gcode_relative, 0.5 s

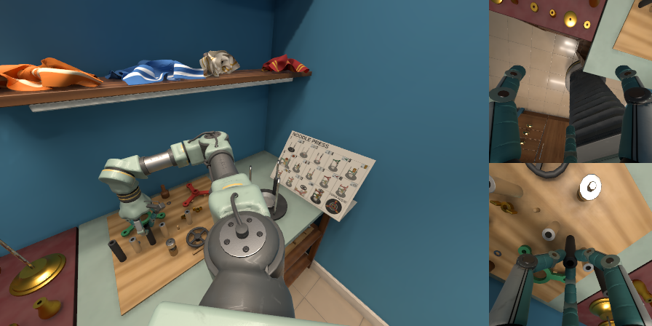R 426 -445 103, 0 0 -100, 52 86 0, 16, tips 0 -17 145, 13 8 145, -14 8 145. L 452 -29 325, 0 0 -100, 0 -100 0, 142, tips 0 82 147, 71 -41 147, -71 -41 147. Base. Head -84 32. Camera 35 -92 623, 9 -84 -53, -99 -10 0

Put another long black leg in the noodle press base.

T1 G91 G1 X-0.2 Y-0.4 Z28.6 A0.0 B0.0 C0.0 S1.0
